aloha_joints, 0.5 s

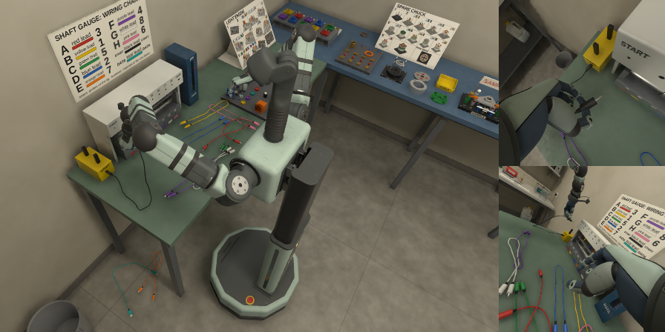R joints 161 37 -42 118 -53 -33 -66, 393 -301 1101, 4 42 -91, 67 66 33, 14, tips 13 21 105, 13 58 105, 6 36 62, -8 34 55. L joints 124 19 47 82 60 -24 58, 585 152 1070, 13 -57 -81, -17 -82 55, 3, tips 15 -28 90, 16 -49 92, 5 -38 53, -8 -36 47. Torso joints 808. Base. Camera -221 718 2106, 27 -56 -79, -85 -53 8
[2.166, 0.327, 0.824, 1.425, 1.042, -0.426, 1.008, 0.03, 0.015, -0.028, 0.090, 0.016, -0.049, 0.092, 0.005, -0.038, 0.053, -0.008, -0.036, 0.047, 2.807, 0.651, -0.726, 2.051, -0.923, -0.583, -1.146, 0.17, 0.013, 0.021, 0.105, 0.013, 0.058, 0.105, 0.006, 0.036, 0.062, -0.008, 0.034, 0.055, 0.808, 0.000, 0.000, 0.000]

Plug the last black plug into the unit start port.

[2.150, 0.429, 0.921, 1.528, 1.026, -0.272, 1.364, 0.00, 0.017, -0.043, 0.083, 0.018, -0.034, 0.082, 0.005, -0.038, 0.053, -0.008, -0.035, 0.047, 2.806, 0.651, -0.725, 2.051, -0.922, -0.583, -1.145, 0.17, 0.013, 0.021, 0.104, 0.013, 0.058, 0.105, 0.005, 0.036, 0.062, -0.008, 0.034, 0.056, 0.808, 0.000, 0.000, 0.000]
